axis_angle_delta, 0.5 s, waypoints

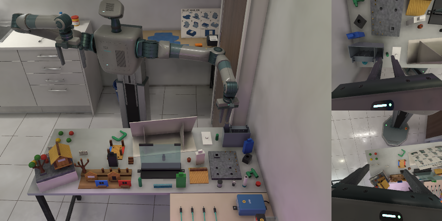R 425 -121 585, 0 0 -100, 0 100 0, 128. L 287 769 220, -4 -7 -100, 44 -90 5, 33. Base. Camera 1778 825 1491, -74 -22 -63, -26 96 -2

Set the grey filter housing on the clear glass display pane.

right position: 0.0 0.0 0.0
left position: -2.1 5.3 -5.3; rotation: 0.29 -0.20 -0.94 12.8
base: 0.0 0.0 0.0
